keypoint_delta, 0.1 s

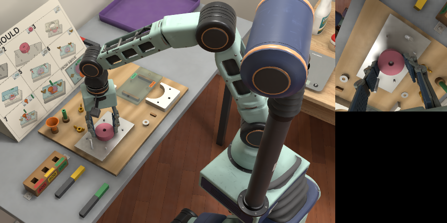R -191 1065 865, 0 100 -1, -97 0 -26, 57. Base. Camera 1124, 1 75 66, 100 -1 0

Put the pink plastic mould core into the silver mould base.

R500504500488501497513500503 B500500500
